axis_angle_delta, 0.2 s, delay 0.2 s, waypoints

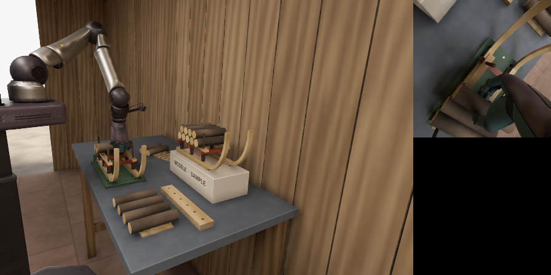R 355 -91 132, 20 71 -67, -21 -64 -74, 30, tips 15 25 124, 24 70 125, 6 70 125, -10 43 56, -22 42 51. Base. Camera -265 -1095 465, 76 60 -24, 63 -77 4

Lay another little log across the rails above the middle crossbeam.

position: 0.3 0.7 -1.8; rotation: -0.59 0.81 0.00 0.1; gripper: 1.5; thumb: 0.2 2.3 -0.7; index: -0.2 -1.2 -0.3; middle: 0.0 -1.0 -0.4; ring: 0.0 -0.1 0.0; little: 0.1 -0.1 0.1
base: 0.0 0.0 0.0
